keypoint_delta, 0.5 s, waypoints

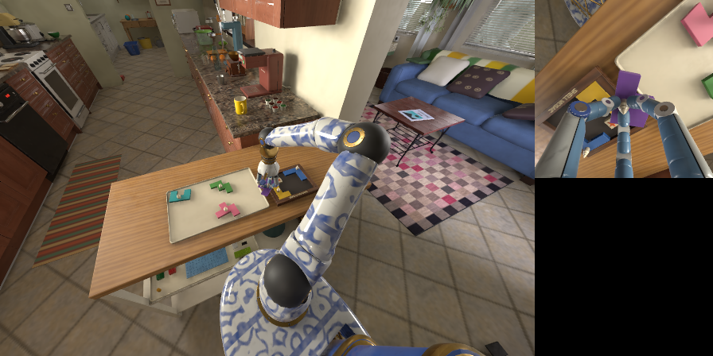R 5 616 523, -1 100 0, -72 0 69, 12, tips 0 -14 146, 12 7 146, -12 7 146. Base. Camera 713, 0 74 68, 100 0 0

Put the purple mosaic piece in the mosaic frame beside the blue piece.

R560496527478500501527500497t500507497i490495495m510495495 B500500500
